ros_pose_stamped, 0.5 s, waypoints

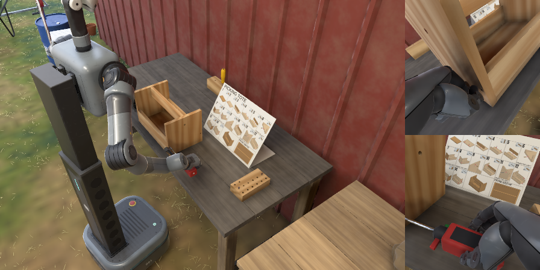R 270 -335 857, 9 41 -91, 98 -19 2, 35, tips 16 20 124, 26 71 125, 6 72 124, -15 72 121. L 386 250 827, -15 -19 -97, -82 58 1, 0, tips 37 -65 101, 25 -45 64, 6 -41 65, -13 -38 59. Base. Camera -481 -1199 2048, 53 54 -66, 70 -71 -1
right_pose: {position: {x: 0.2701, y: -0.3352, z: 0.8567}, orientation: {x: -0.752, y: -0.624, z: -0.171, w: 0.130}}
right_gripper: {position: 0.0351}
right_thumb: {thumb_x: 0.0163, thumb_y: 0.0199, thumb_z: 0.1237}
right_index: {index_x: 0.0257, index_y: 0.0711, index_z: 0.1248}
right_middle: {middle_x: 0.0056, middle_y: 0.0718, middle_z: 0.1240}
right_ring: {ring_x: -0.0148, ring_y: 0.0722, ring_z: 0.1206}
left_pose: {position: {x: 0.3864, y: 0.2498, z: 0.8268}, orientation: {x: 0.457, y: -0.881, z: 0.052, w: 0.110}}
left_gripper: {position: 0.0000}
left_thumb: {thumb_x: 0.0369, thumb_y: -0.0649, thumb_z: 0.1014}
left_index: {index_x: 0.0250, index_y: -0.0448, index_z: 0.0642}
left_middle: {middle_x: 0.0056, middle_y: -0.0406, middle_z: 0.0646}
left_ring: {ring_x: -0.0130, ring_y: -0.0378, ring_z: 0.0593}
base: {forward: 0.0000, left: 0.0000, turn_left: 0.000}

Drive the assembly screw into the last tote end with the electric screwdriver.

right_pose: {position: {x: 0.2701, y: -0.3302, z: 0.8568}, orientation: {x: -0.751, y: -0.623, z: -0.170, w: 0.137}}
right_gripper: {position: 0.0200}
right_thumb: {thumb_x: 0.0259, thumb_y: 0.0730, thumb_z: 0.0965}
right_index: {index_x: 0.0228, index_y: 0.0375, index_z: 0.1116}
right_middle: {middle_x: 0.0056, middle_y: 0.0548, middle_z: 0.1180}
right_ring: {ring_x: -0.0149, ring_y: 0.0655, ring_z: 0.1193}
left_pose: {position: {x: 0.3856, y: 0.2471, z: 0.8271}, orientation: {x: 0.455, y: -0.882, z: 0.053, w: 0.111}}
left_gripper: {position: 0.0006}
left_thumb: {thumb_x: 0.0379, thumb_y: -0.0669, thumb_z: 0.0994}
left_index: {index_x: 0.0250, index_y: -0.0444, index_z: 0.0648}
left_middle: {middle_x: 0.0056, middle_y: -0.0408, middle_z: 0.0642}
left_ring: {ring_x: -0.0128, ring_y: -0.0379, ring_z: 0.0593}
